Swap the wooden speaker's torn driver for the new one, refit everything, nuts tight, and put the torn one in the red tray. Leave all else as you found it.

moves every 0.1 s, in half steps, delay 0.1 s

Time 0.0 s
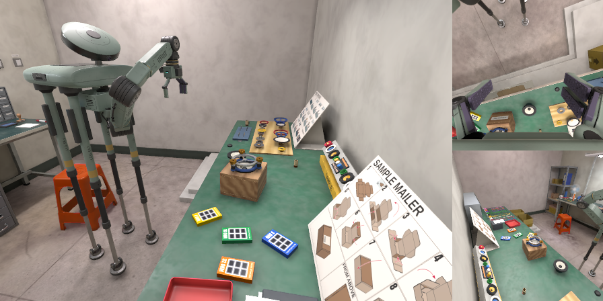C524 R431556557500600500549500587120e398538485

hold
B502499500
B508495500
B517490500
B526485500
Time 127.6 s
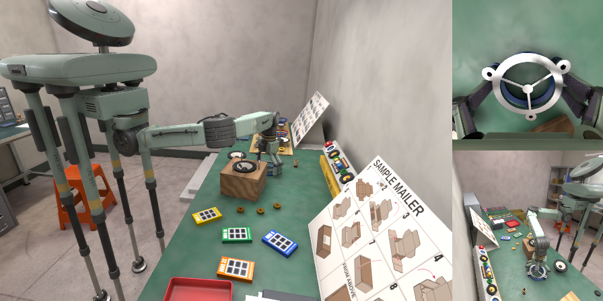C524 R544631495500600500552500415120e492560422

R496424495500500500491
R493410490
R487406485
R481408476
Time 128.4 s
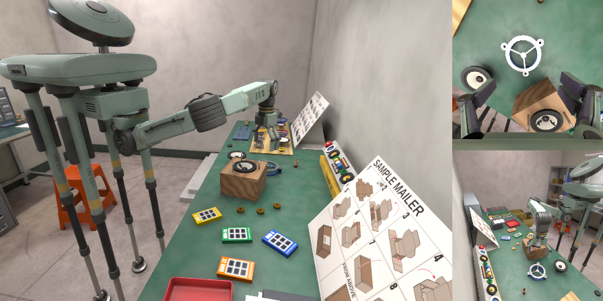C524 R538597487500600500552500415111e483543415

R440494422
R435498419
R438500422
R444502427
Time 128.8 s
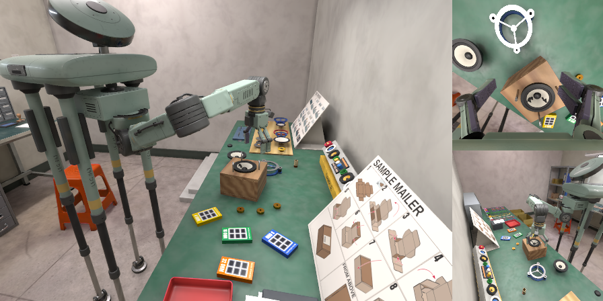C524 R525594471501600500552500415111e470542399

R454502440
R469502459
R483502478
R493502491
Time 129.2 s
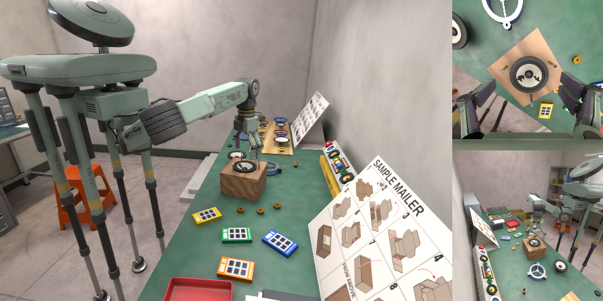C524 R515594458501600500552500415111e458543388

hold
hold
R500518500
R500536500
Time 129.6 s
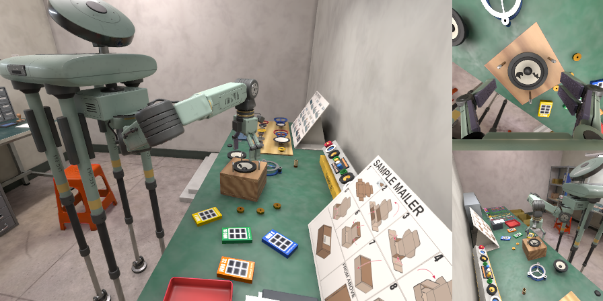C524 R514595457500600500552500415111e457543388

R500548500
R500548500
R500538500
R500526500
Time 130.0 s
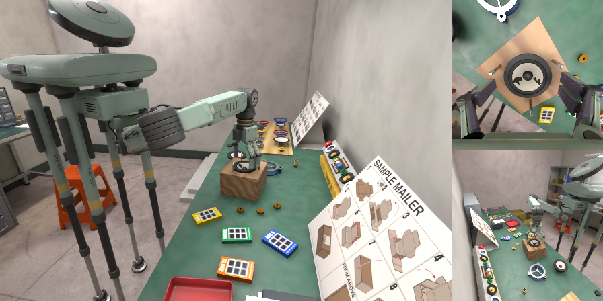C524 R514604457500600500552500415111e458547387

hold
R500504500
hold
R500500500500500500478
hold
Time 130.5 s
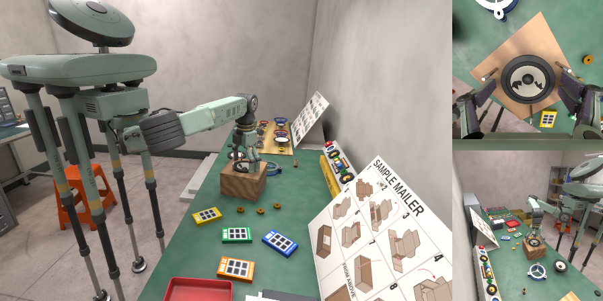C524 R514607457500600500552500415111e458548386

hold
hold
hold
hold
hold
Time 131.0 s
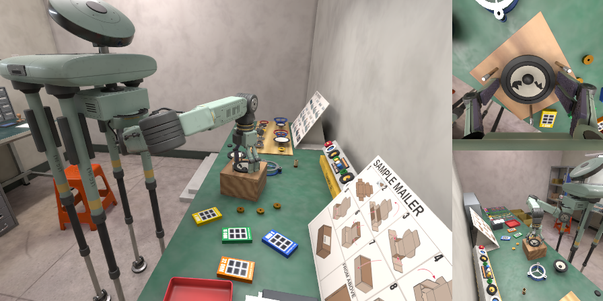C524 R514607457500600500552500415098e458548386

hold
hold
R500500500500500500493
R500500500500500500504
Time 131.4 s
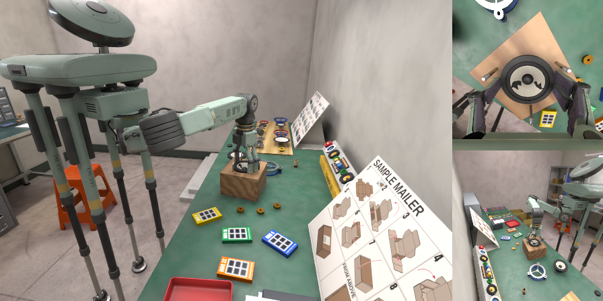C524 R514607457500600500552500415094e458548386

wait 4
R500484500
R500466500
R500450500
R500440500
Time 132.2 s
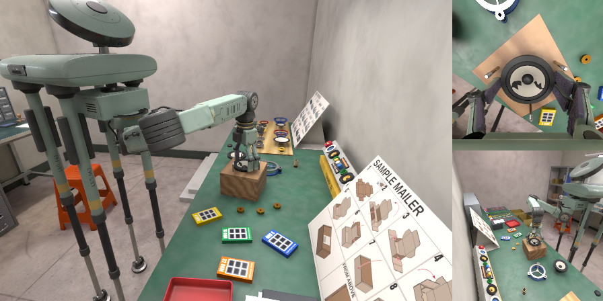C524 R514604457500600500552500415094e458547387

R500438500
R500438500
R498440501
R499442496
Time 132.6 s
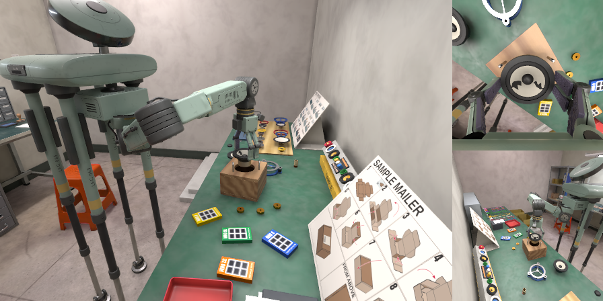C524 R514591457500600500552500415094e456541388

R493450477
R486462452
R478480425
R473500408e438528451
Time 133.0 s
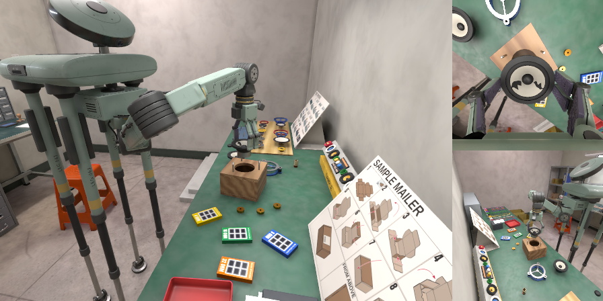C524 R513581452500600500552500415094e452538387

R471510400
R471512398
R469514399
R469516401
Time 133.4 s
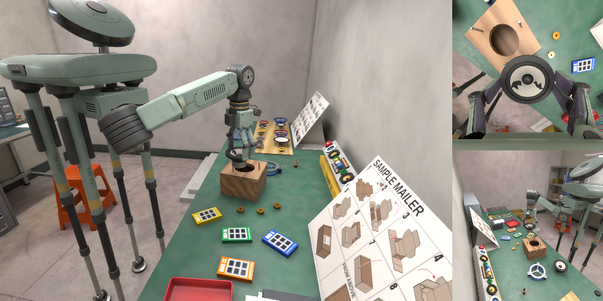C524 R507582431500600500552500415094e438544377

R472518402e425514478
R472520402e421500485
R471520398e428508488
R472520402e437516489
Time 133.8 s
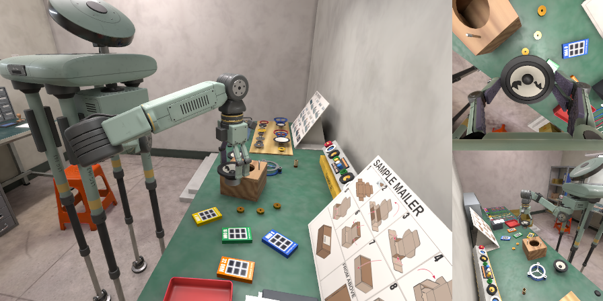C524 R501587409500600500552500415094e421548372

R471522400e435498498
R471520398e438494501
R469518401
R471520400
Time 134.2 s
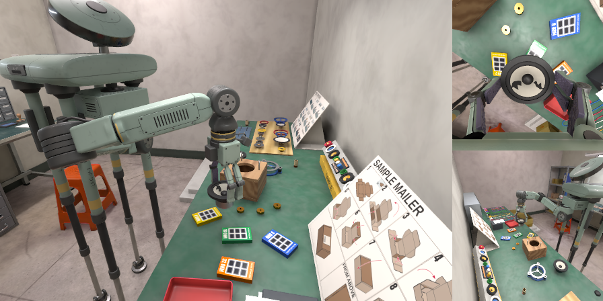C524 R494591387500600500553500415094e408550371

R471522400
R470520403
R471520400
R471520400e478494504
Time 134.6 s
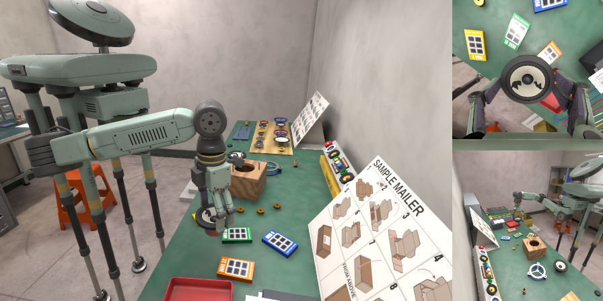C524 R488596366500600500552501415094e400555370

R471522400e483490505
R471520400e490502501
R474530410e497516497
R481538428
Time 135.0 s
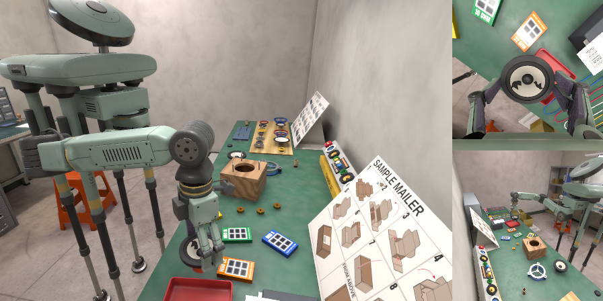C524 R482602344500600501552501415094e397555370

R489540455
R497532482
R499516496
hold
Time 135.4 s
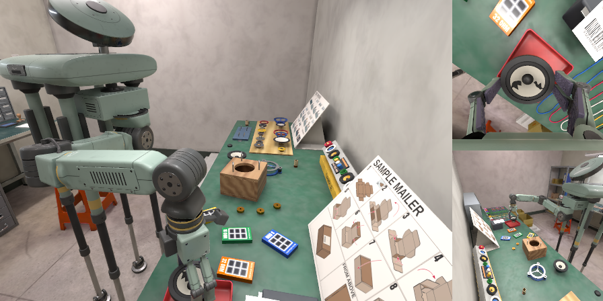C524 R479610333500600500552500415094e396560369

hold
hold
hold
R504498493
R506500484
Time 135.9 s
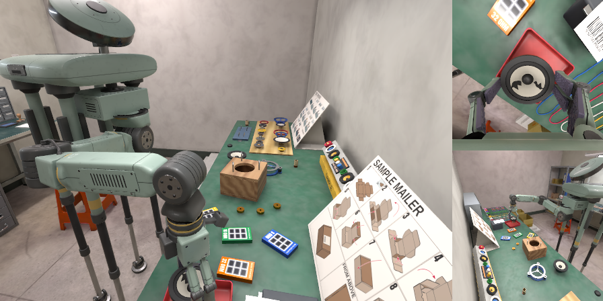C524 R479611333500600500552500415094e396560369

R505502482
R503504482
R503512489
R501524496
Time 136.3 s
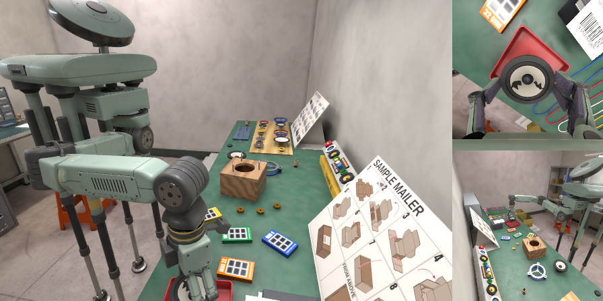C524 R480612329500600500552500415094e399561368

R500532500
R501532502
R501526502
R500518500
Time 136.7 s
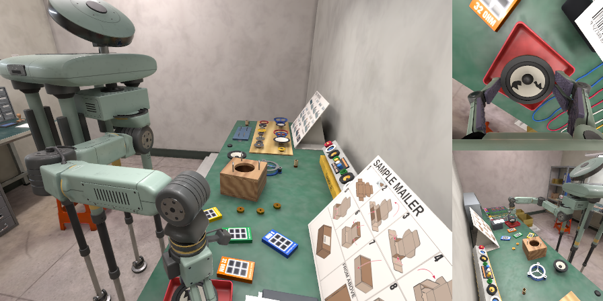C524 R480619329500600500552500415094e399564368

R498508501
R498500501
hold
R500500500
R500502500500500500517
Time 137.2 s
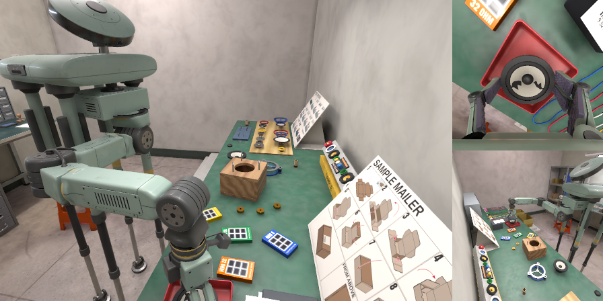C524 R480621329500600500552500415094e398565368

hold
hold
hold
hold
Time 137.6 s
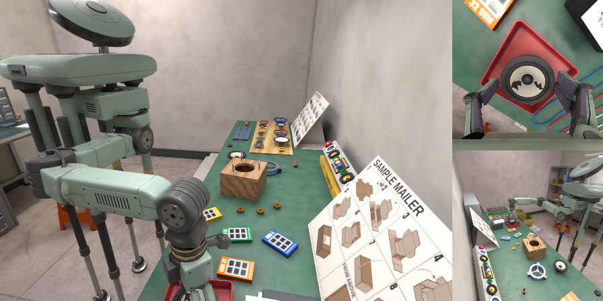C524 R480621329500600500552500415105e398565368

hold
R500496500
R501482502
R502466508
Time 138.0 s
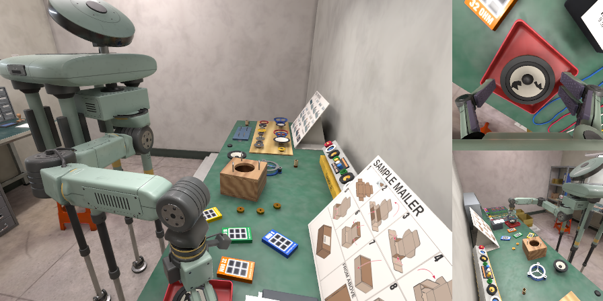C524 R480621329500600500552500415112e398565368

R506456534
R509454562
R512464586
R517474601
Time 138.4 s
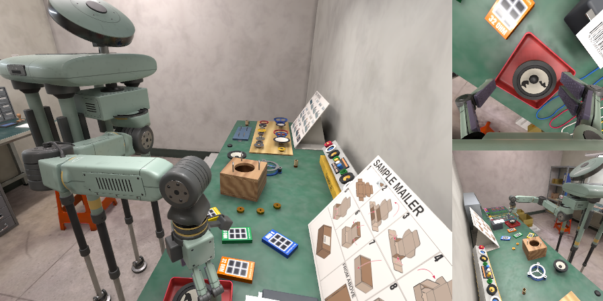C524 R481612336500600500552500415112e397561369

R518480607
R518480607
R516480608
R518480607
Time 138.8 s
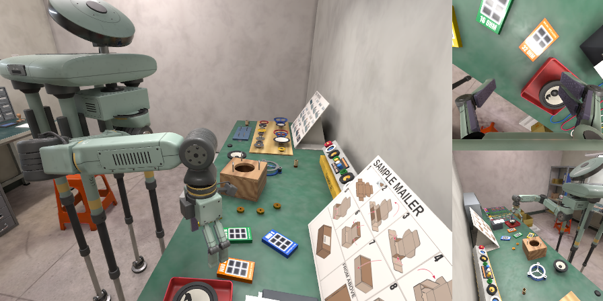C524 R484607358500600499552499415112e395556370

R518480607
R518480605
R518480605
R518480605
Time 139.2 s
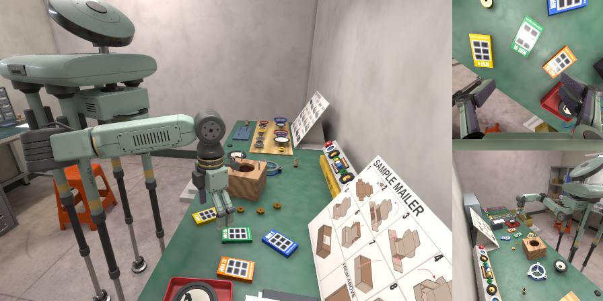C524 R488603381500600499552499415112e399551371

R518482607
R518480607
R518480607
R518482605e563494503
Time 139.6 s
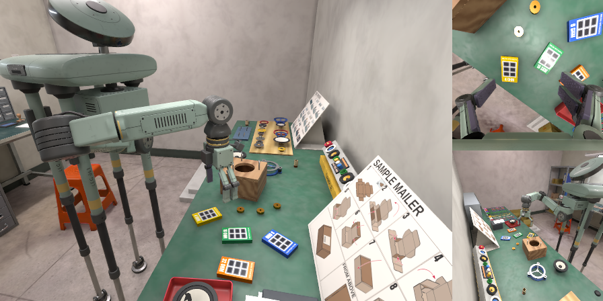C524 R492599404500600499552499415112e408545372

R518484607e575508501
R518488605e576496509
R516492608e583498514
R517496610e592506517
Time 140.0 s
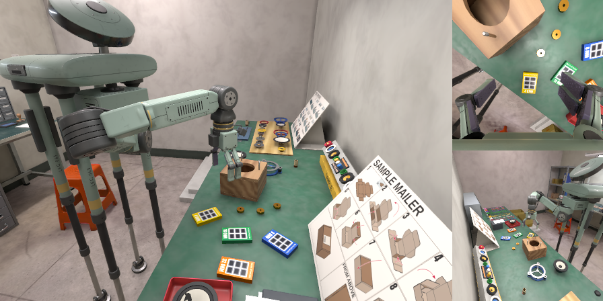C524 R495595426500600499552500415112e422543374

R518500607e591496528
R518500605e593500534
R518500607e599508540
R518500605e591498549
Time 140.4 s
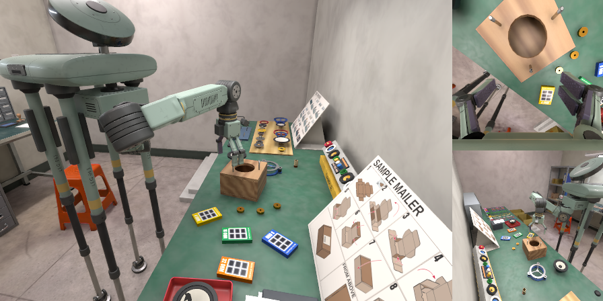C524 R499595450500600499552500415112e443543380

R518500605e591502557
R518500605e592512561
R518502607e587504571
R516506608e575490578
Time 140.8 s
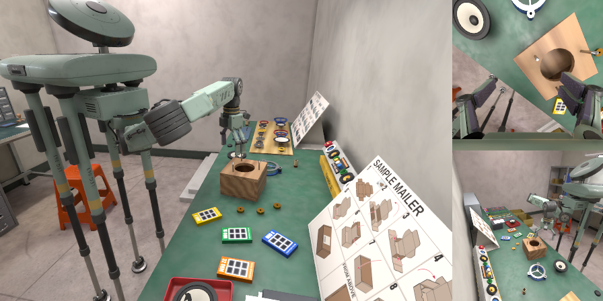C524 R503595473500600499552500415112e464544392

R515518602e572510577
R516534599e576538576
R517552589
R515566581
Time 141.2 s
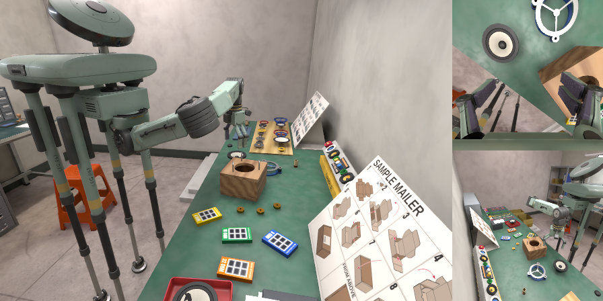C524 R506599496499600499552500415112e480546410

R512568571
R511564566
R508550550
R507532531
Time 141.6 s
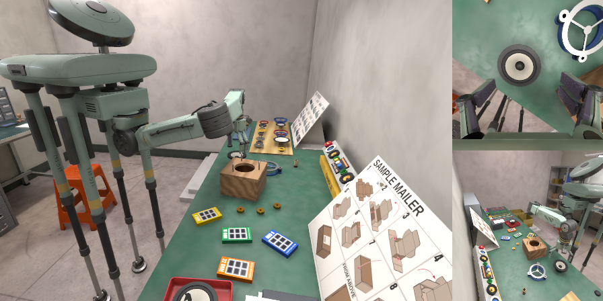C524 R509612512499600499552500415112e490552424

R504514513
hold
hold
R500500500
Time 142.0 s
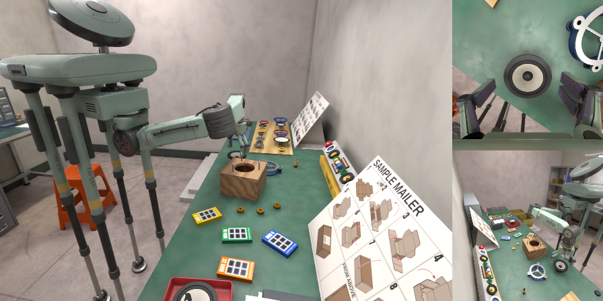C524 R509617516500600500552500415112e492554428

R500502500
R500512500
R500520500
R500522500
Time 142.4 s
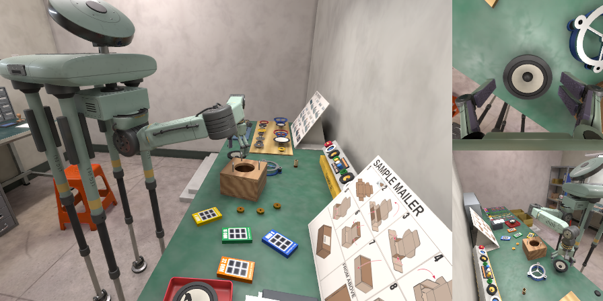C524 R509618516500600500552500415112e492554428

R500518500
R499510498
hold
R500500500
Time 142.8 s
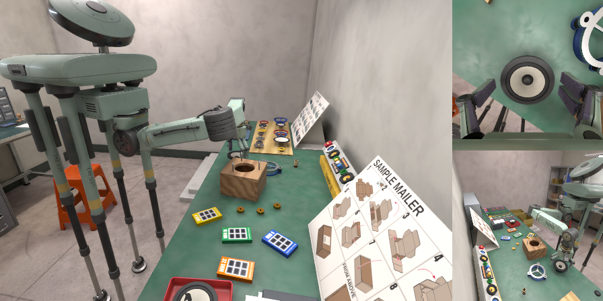C524 R509622516500600500552500415112e493556428

R500500500500500500477
hold
R500500500
hold
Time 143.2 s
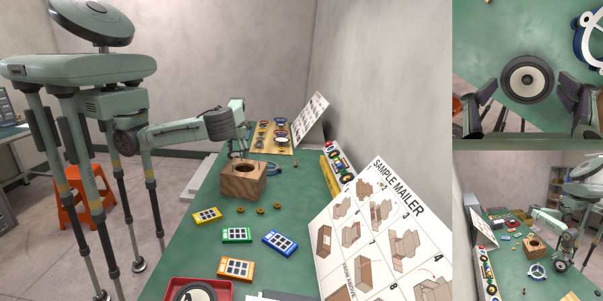C524 R509622516500600500552500415102e493556427

hold
hold
hold
R500500500500500500492
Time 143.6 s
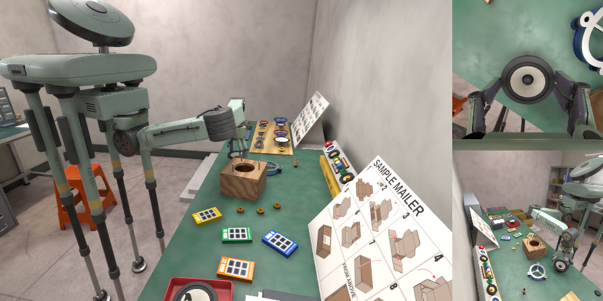C524 R509621516500600500552500415095e493556428

hold
hold
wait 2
R500486500
R501466496
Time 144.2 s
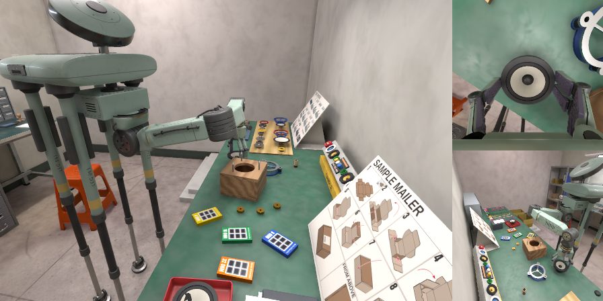C524 R509621516500600500552500415095e493556428

R501442483
R503424466
R504420449
R505424438e469476451
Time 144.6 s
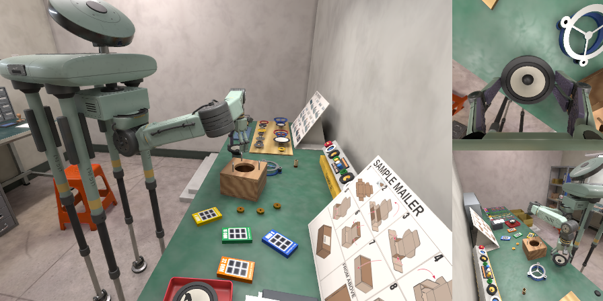C524 R510608511500600500552500415095e490551424

R506428434
R507426429
R504428428
R506432426
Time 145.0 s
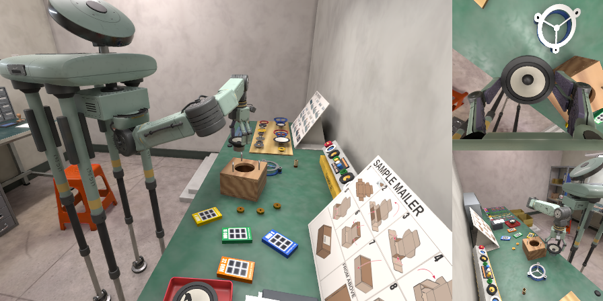C524 R511593497500600500552500415095e483546413

R508446419
R507462410
R507478402
R508492404
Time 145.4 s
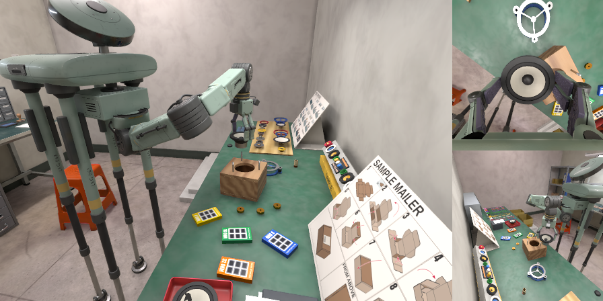C524 R512583478500600500552500415095e473543402

R508500406
R507504417
R504510443e475522470
R501514468
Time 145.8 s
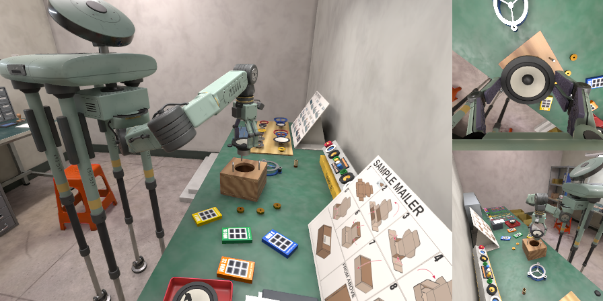C524 R514583459500600501552501415095e463547390

R501510487
hold
hold
hold
R501514502
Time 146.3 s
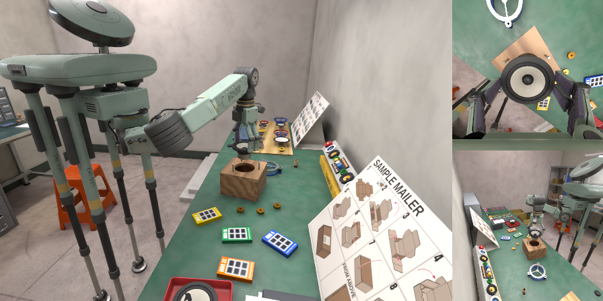C524 R514585457500600500552500415095e462550388

R501532502e493496496
R500546500e486490494
R500550500e490500493
R500552500
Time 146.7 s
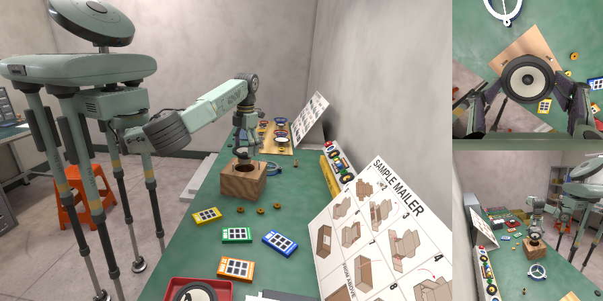C524 R514591457500600500552500415095e460549387

R500550500
R500538500
R500526500
R500516500
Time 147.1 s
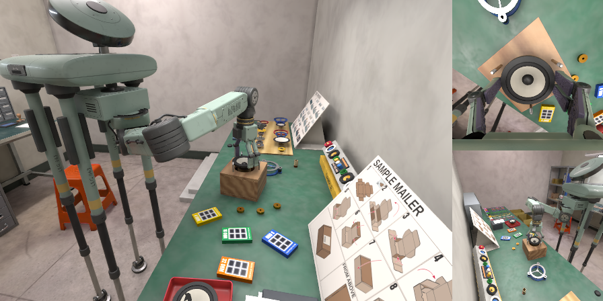C524 R514602457500600500552500415095e460553386

R500514500
R500514500
R500514500
hold
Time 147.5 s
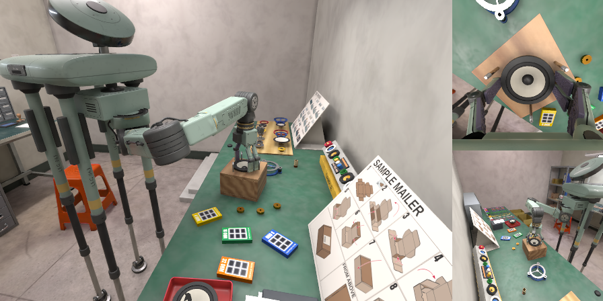C524 R514606457500600500552500415095e460555385

hold
R500502500500500500516
hold
hold
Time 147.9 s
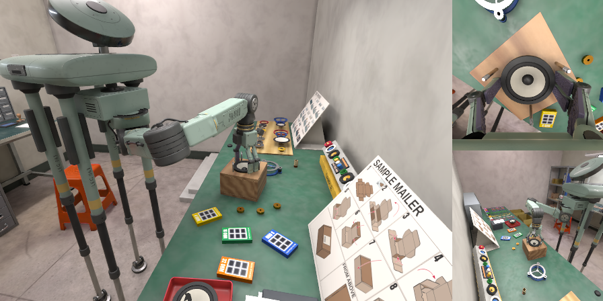C524 R514607457500600500552500415095e460555385

hold
hold
hold
R500498500
R500482500
